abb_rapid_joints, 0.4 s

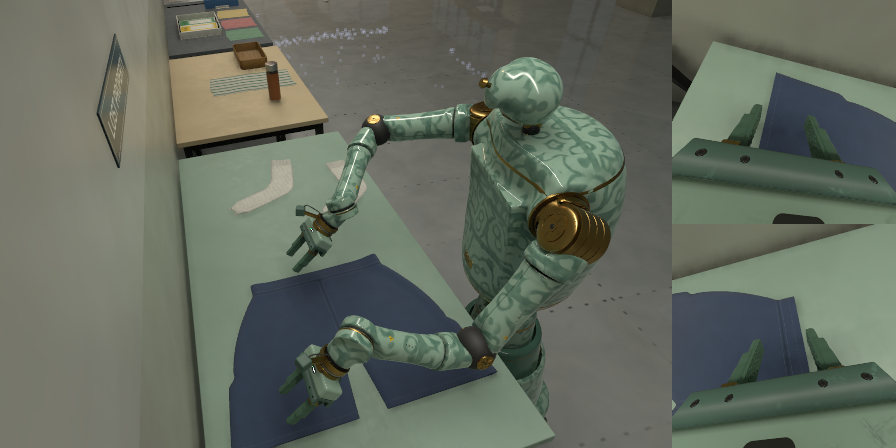R joints 89 24 -105 90 -161 61 -119, 629 -66 917, 68 17 -71, 24 -97 0, 60. L joints 36 10 6 89 27 -88 32, 645 370 920, 69 17 -70, 23 -97 -1, 60. Torso joints 330. Base. Camera 562 876 1791, -5 -78 -63, -100 8 -3
T_ROB_R: MoveAbsJ [89.0,24.1,-105.1,89.7,-160.5,60.7,-119.2], vmax, fine, tool0;
T_ROB_R: g_MoveTo 60.0;
T_ROB_L: MoveAbsJ [35.7,10.2,5.8,89.4,27.4,-87.6,31.7], vmax, fine, tool0;
T_ROB_L: g_MoveTo 60.0;
Set_torso [329.7];
Set_base [0.0,0.0,0.0];

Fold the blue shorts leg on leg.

T_ROB_R: MoveAbsJ [89.1,24.3,-105.1,90.1,-160.7,60.9,-119.0], vmax, fine, tool0;
T_ROB_L: MoveAbsJ [35.6,10.2,5.8,89.8,27.4,-87.9,31.7], vmax, fine, tool0;
Set_base [22.9,5.7,0.0];
